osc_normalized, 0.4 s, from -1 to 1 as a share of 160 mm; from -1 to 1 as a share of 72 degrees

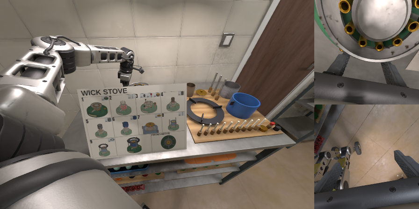R 249 -378 214, 0 0 -100, 0 -100 0, 110. L 476 520 114, -11 16 -98, -82 -57 0, 65. Base. Head 33 41. Camera 109 48 478, 63 41 -66, 54 -84 0

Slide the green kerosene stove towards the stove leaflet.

[0.000, 0.001, 0.002, 0.000, 0.000, 0.000, -1.00, 0.204, -0.275, -0.001, 0.002, 0.000, -0.052, -0.16, 0.000, 0.000, 0.000, 0.000, 0.000]
